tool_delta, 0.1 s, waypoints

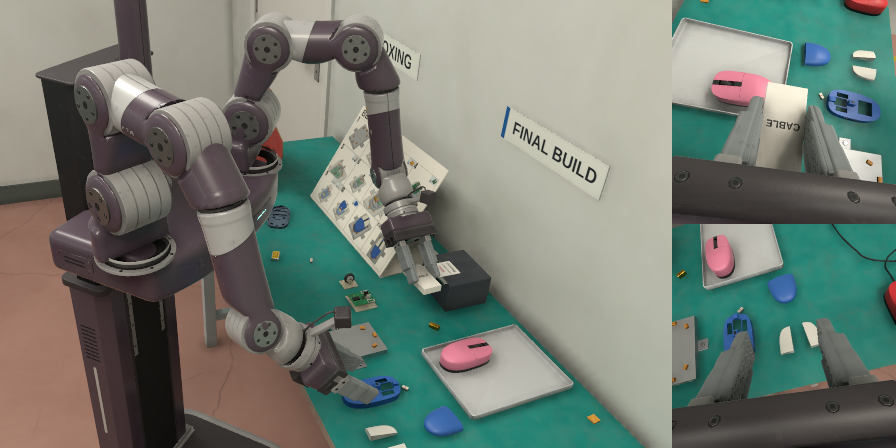R 85 734 736, 72 64 24, 31 1 -95, 60. L 219 730 1021, 33 65 -69, -90 0 -43, 39. Base. Camera 1698, 3 52 85, 100 -6 0

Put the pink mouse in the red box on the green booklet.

R503491497499500499500 L496499492500501500497 B426544562
